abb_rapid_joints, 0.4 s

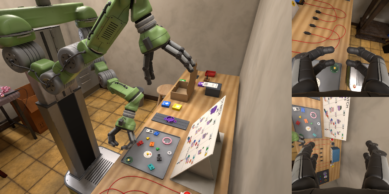R joints -8 55 62 19 127 142 129, 694 -94 526, 41 11 -90, 90 8 42, 126, tips 18 -74 147, 18 74 147, -18 74 147, -18 -74 147. L joints -26 -6 62 43 67 -95 64, 486 -173 145, 0 -68 -73, -99 -12 11, 28, tips 18 22 130, 18 -22 131, -18 -22 131, -18 22 131. Torso joints 764. Base. Camera 866 -565 748, -41 74 -53, 89 46 -5
T_ROB_R: MoveAbsJ [-8.5,55.3,61.5,18.7,127.3,142.3,128.7], vmax, fine, tool0;
T_ROB_R: g_MoveTo 126.1;
T_ROB_R: Set_thumb [18.4,-73.8,146.7];
T_ROB_R: Set_index [18.4,73.7,146.7];
T_ROB_R: Set_middle [-18.4,73.7,146.7];
T_ROB_R: Set_ring [-18.4,-73.6,146.7];
T_ROB_L: MoveAbsJ [-26.4,-6.0,61.6,43.5,66.6,-94.7,63.7], vmax, fine, tool0;
T_ROB_L: g_MoveTo 27.5;
T_ROB_L: Set_thumb [18.4,22.0,130.4];
T_ROB_L: Set_index [18.4,-21.5,130.6];
T_ROB_L: Set_middle [-18.4,-21.5,130.6];
T_ROB_L: Set_ring [-18.4,22.3,130.7];
Set_torso [764.2];
Set_base [0.0,0.0,0.0];

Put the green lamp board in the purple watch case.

T_ROB_L: MoveAbsJ [-25.5,-5.2,62.2,43.6,65.4,-100.3,58.7], vmax, fine, tool0;
T_ROB_L: g_MoveTo 27.8;
T_ROB_L: Set_thumb [18.4,21.9,130.4];
T_ROB_L: Set_index [18.4,-21.5,130.7];
T_ROB_L: Set_middle [-18.4,-21.5,130.7];
T_ROB_L: Set_ring [-18.4,22.4,130.6];
Set_base [0.0,0.1,0.0];
